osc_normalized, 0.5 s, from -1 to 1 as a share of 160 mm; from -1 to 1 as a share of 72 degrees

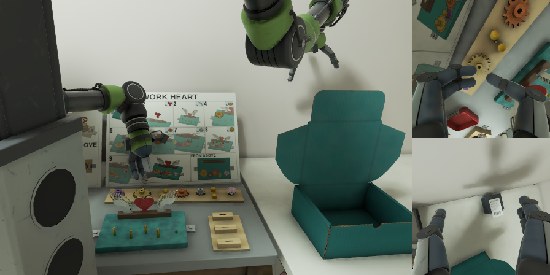R 730 -423 348, 56 -20 -81, 21 -91 37, 126, tips 0 -75 146, 12 74 147, -12 74 147. L 345 14 55, 1 -1 -100, -68 -74 0, 15, tips 0 17 130, 12 -16 130, -12 -16 130. Base. Camera -356 -356 463, 91 24 -33, 27 -96 3

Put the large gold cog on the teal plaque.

[0.000, 0.000, 0.000, 0.000, 0.000, 0.000, -1.00, 0.000, 0.000, 0.000, 0.000, 0.000, 0.000, 0.000, 0.000, 0.000, 0.001, 0.000, -0.033, 0.002, 0.002, 0.002, 0.76, 0.000, 0.000, 0.000, 0.000, 0.000, 0.000, 0.000, 0.000, 0.000, 0.000, 0.000, 0.000]
